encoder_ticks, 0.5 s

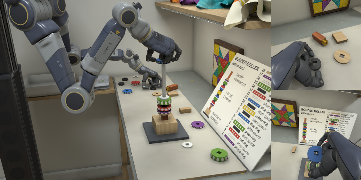R joints 25 30 -16 115 27 -100 31, 498 -185 291, 9 47 -88, 97 -23 -2, 33, tips 15 14 111, 16 80 111, 6 45 62, -10 43 56, -22 42 51. L joints 65 31 -66 64 64 -45 -11, 545 281 10, 4 -47 -88, -100 -8 0, 28, tips 16 -17 107, 16 -77 108, 7 -43 74, -10 -40 66, -21 -39 60. Torso joints 648. Base. Camera 290 -1111 544, 10 93 -35, 99 -13 -5
2336,2384,1863,3355,2359,916,2397,33,15,14,111,16,80,111,6,45,62,-10,43,56,-22,42,51,2789,2395,1295,2780,2771,1533,1920,28,16,-17,107,16,-77,108,7,-43,74,-10,-40,66,-21,-39,60,648,0,0,2048

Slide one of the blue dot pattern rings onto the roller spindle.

2349,2244,1854,3319,2323,1061,2308,18,15,20,110,16,74,110,6,45,62,-11,42,56,-21,41,51,2789,2395,1295,2780,2771,1533,1920,29,16,-17,107,16,-77,108,7,-43,75,-10,-41,66,-21,-39,60,648,0,0,2048
